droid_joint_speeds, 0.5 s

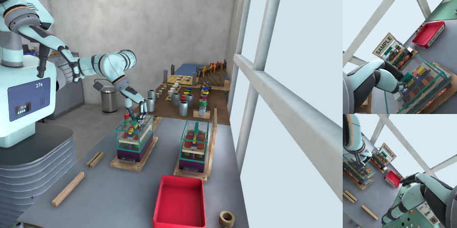R joints 131 84 -67 121 -119 117 -151, 428 -191 315, 0 0 -100, 100 0 0, 81, tips 13 -10 103, 20 89 104, 5 90 105. L joints 110 42 -73 102 99 -106 118, 550 1 138, 1 0 -100, -100 1 -1, 5, tips 12 -31 104, 17 -49 106, 7 -49 105. Torso joints 160. Base. Camera 784 -607 426, -16 91 -38, 98 19 5

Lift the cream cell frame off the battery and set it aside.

[0.00, 0.00, 0.00, 0.01, 0.00, 0.00, 0.00, 0.00, 0.000, 0.000, 0.000, 0.000, 0.000, 0.000, 0.000, 0.000, 0.000, 0.06, 0.01, 0.02, -0.03, 0.08, -0.03, -0.02, 1.00, 0.000, 0.000, 0.000, 0.000, 0.002, 0.000, 0.000, 0.000, 0.000, 0.000, 0.000, 0.000, 0.000]
